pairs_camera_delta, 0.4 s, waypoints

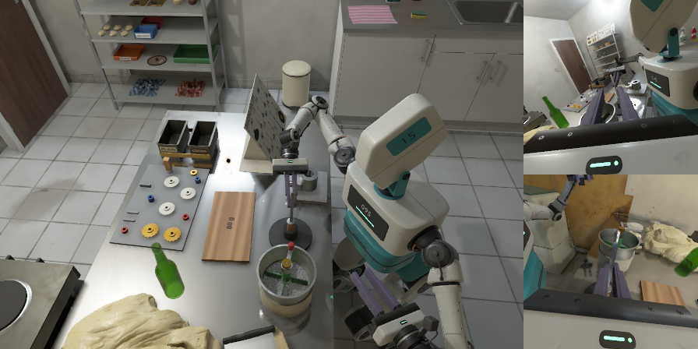R 107 105 1304, 2 94 -33, -100 2 1, 10. L 262 266 958, -39 -60 69, 91 -17 37, 32. Base. Camera 1210, -3 -69 -72

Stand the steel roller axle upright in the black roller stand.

R: position x=+1 y=+2 z=+3 rotation rx=+0.7 ry=+0.0 rz=-0.2 grip=+16 | L: position x=+0 y=+0 z=+0 rotation rx=+0.0 ry=-0.1 rz=-0.1 | base forward=+0 left=+0 turn_left=+0.0
